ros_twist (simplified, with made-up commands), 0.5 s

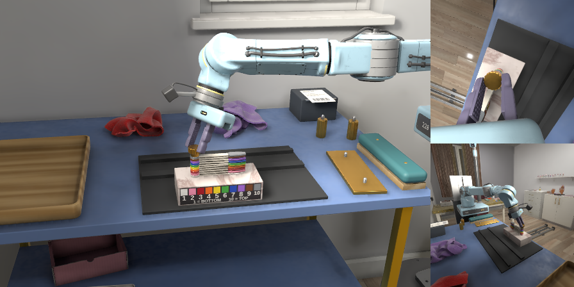R 848 121 128, 37 24 -90, 55 -83 0, 27. Camera 960 1059 547, -16 -90 -41, -99 17 1

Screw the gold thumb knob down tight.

twist: {linear: {x: -0.004, y: -0.002, z: 0.002}, angular: {x: 0.00, y: 0.00, z: -0.27}}
gripper: {position: 0.018}
